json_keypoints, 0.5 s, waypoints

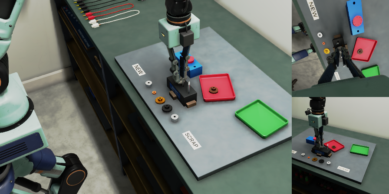R 518 -91 89, 0 0 -100, 100 -4 0, 10. Base. Camera 78 -808 761, 31 68 -67, 88 -47 -7
{"arm": {"points": [517.0, -91.9, 208.9, 502.4, -90.7, 88.8, 532.8, -91.9, 89.0]}, "base": [0.0, 0.0, 0.000]}

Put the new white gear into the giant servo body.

{"arm": {"points": [517.0, -91.9, 197.9, 503.7, -90.8, 77.8, 531.5, -91.9, 78.0]}, "base": [0.1, 0.0, 0.000]}
